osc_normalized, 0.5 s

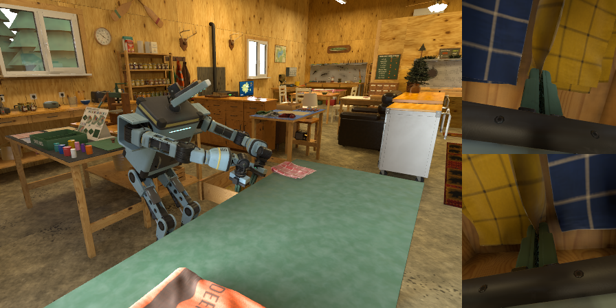R 562 56 709, -22 7 -97, 97 1 -22, 3. L 563 203 710, -21 -35 -91, -97 1 22, 3. Base. Camera 1418 -1097 1374, -59 76 -29, 79 61 -2

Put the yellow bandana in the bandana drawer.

[0.017, 0.000, -0.054, 0.002, -0.010, 0.001, 0.91, 0.021, -0.005, -0.055, 0.000, 0.000, 0.000, 1.00, 0.000, 0.000, 0.000]
